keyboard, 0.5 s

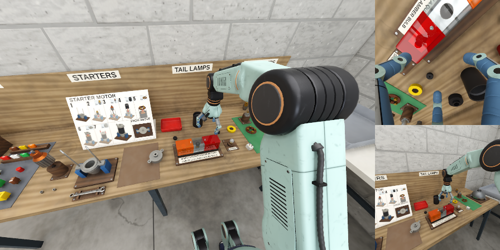R 123 480 497, 0 100 0, -46 1 89, 97, tips 0 -57 146, 49 28 147, -49 28 147. Base. Camera 615, 0 69 72, 100 0 0

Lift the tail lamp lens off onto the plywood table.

> a64 f17 s55 e14
